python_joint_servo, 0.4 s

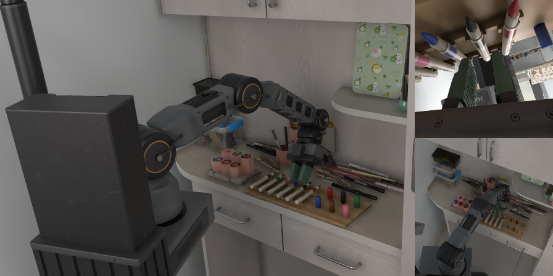R joints 28 74 53 -11 93 1, 470 -261 59, -64 13 -76, -38 -91 16, 23. Torso joints 504. Base. Camera -865 -592 776, 84 39 -38, 37 -92 -11
arm.servo_j([0.495, 1.287, 0.917, -0.188, 1.629, 0.012])
arm.gripper.move(0.023)
torso.move(0.504)
base.move(0.000, 0.000, 0.000)

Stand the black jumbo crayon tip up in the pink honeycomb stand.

arm.servo_j([0.497, 1.443, 0.670, -0.192, 1.717, -0.008])
